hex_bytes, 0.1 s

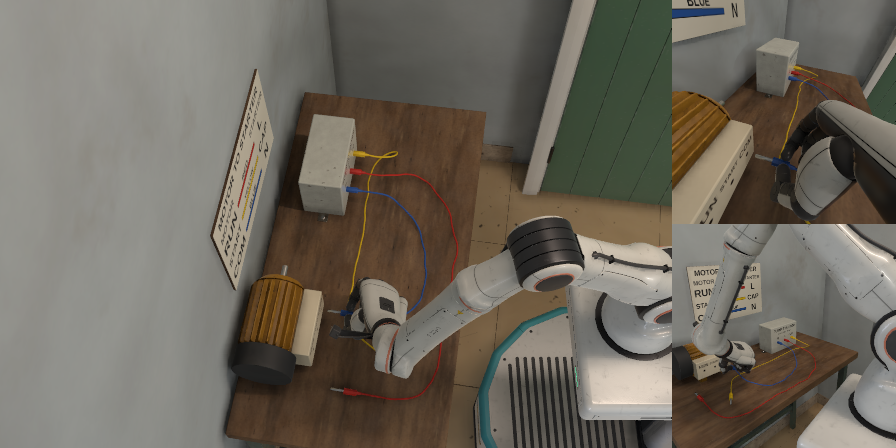R -85 1800 687, -44 89 10, 22 -1 98, 0, tips 24 52 154, 26 80 156, 9 62 93, -14 60 83, -30 58 76. Base. Camera 1848, -6 89 45, 100 6 0

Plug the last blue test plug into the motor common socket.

8257FE8178067F4808FFE800800800800800800800800800800800800800800800800800800
